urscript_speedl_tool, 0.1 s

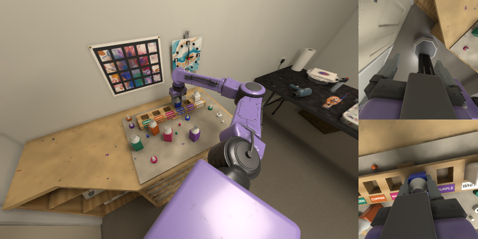R -16 515 609, -8 98 16, 88 0 47, 43. L -368 250 -46, 0 100 0, 62 0 79, 94. Base. Head -52 48. Camera 1479, 0 75 66, 100 0 0

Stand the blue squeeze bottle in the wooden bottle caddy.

speedl(in_tool([0.002, 0.000, 0.004, 0.00, 0.00, 0.00]), a=5) # right
rq_move(97) # right
speedl(in_tool([0.000, 0.000, 0.000, 0.00, 0.00, 0.00]), a=5) # left
rq_move(0) # left
set_base([0.000, 0.000, 0.00])
set_head([0.00, 0.00])
